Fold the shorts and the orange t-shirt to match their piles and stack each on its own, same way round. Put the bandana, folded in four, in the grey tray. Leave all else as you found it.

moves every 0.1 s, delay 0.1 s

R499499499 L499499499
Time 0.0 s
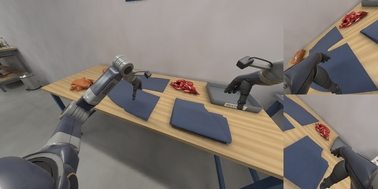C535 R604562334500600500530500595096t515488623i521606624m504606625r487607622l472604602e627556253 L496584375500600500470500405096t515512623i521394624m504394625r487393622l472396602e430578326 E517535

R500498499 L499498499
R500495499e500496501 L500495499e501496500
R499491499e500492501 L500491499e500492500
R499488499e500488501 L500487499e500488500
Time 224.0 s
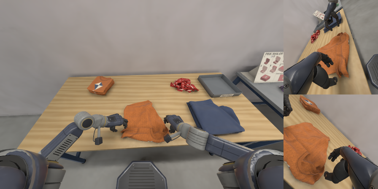C549 R546644313498600509475491596042t515518624i524575625m506575625r490540566l479539559e625589250 L469647311505600502413505452042t515481624i524425626m506425625r490460566l478461559e396611240 E500549

R506495519499495499500 L488494520500491501500
R505497522499495499500 L488495523500492501500e504505513
R504497525499496499500 L488495525499492501500e505506516
R504497528499496500500 L488496527499492501500
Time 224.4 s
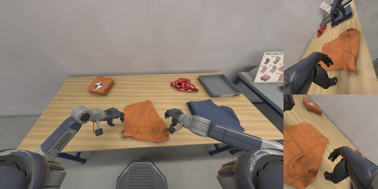C549 R548642322499600506467494594042t515518624i524575625m506575625r490540566l479539559e628579258 L464643320503600502420503440042t515481624i524425626m506425625r490460566l478461559e397612244 E500549

R504498530499495500500e498474527 L488496530500492501500
R504498533499495500500e494474530 L487496533500492501500
R503498536499495499500 L487497535500492501500
R503498538499495499500 L487498538500492501500
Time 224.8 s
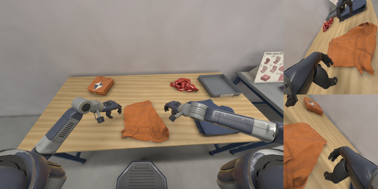C549 R550641335499600504461496592042t515518624i524575625m506575625r490540566l479539559e626569270 L458642333502600500428501431042t515481624i524425626m506425625r490460566l478461559e397611254 E500549

R503498540499495500500 L487498540500492501500
R502498543499495500500 L486498543500492501500
R501499544499496499500 L487498543500492500500e501487531
R500498537499497500500 L490499536501493500500e502488526
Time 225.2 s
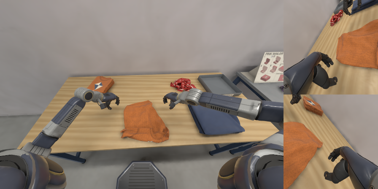C549 R551641353500600501453499589042t515518624i524575625m506575625r490540566l479539559e620560284 L452641351500600499436499423042t515481624i524425626m506425625r490460566l478461559e398607267 E500549

R500498527500497500500 L492499526501495501500
R500499513 L496498513
R500500502500500500500 L499498503501499500500
R501499498
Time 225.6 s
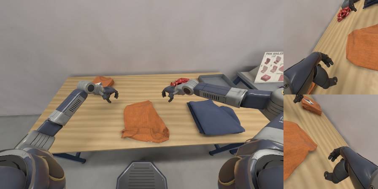C549 R551641365500600500450500587042t515518624i524575625m506575625r490540566l479539559e615559291 L449641363500600499442499418042t515481624i524425626m506425625r490460566l478461559e398603275 E500549

L500500498
hold
hold
L505501500500503500500t500503500i500497500m500497500
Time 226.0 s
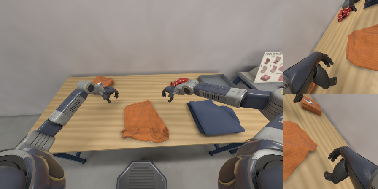C549 R551641366500600500450500587042t515518624i524575625m506575625r490540566l479539559e615559291 L449641363500600500443500418042t515481624i524425626m506425625r490460566l478461559e398604275 E500549

L512503500500507500500
L518506500500511500500m500498500
L522509501500514500500
L523512501500515500500
